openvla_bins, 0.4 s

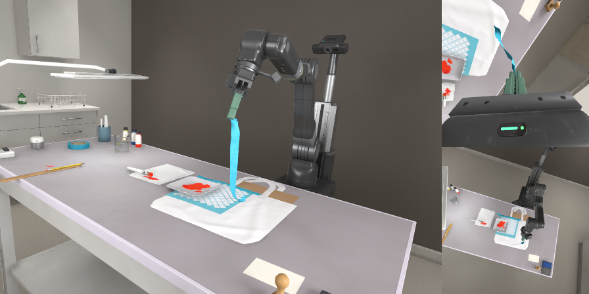R 30 -90 839, -32 94 -13, 8 -11 -99, 1. Camera 450, 7 -97 -23

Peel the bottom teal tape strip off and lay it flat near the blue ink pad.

128 128 128 128 128 128 0
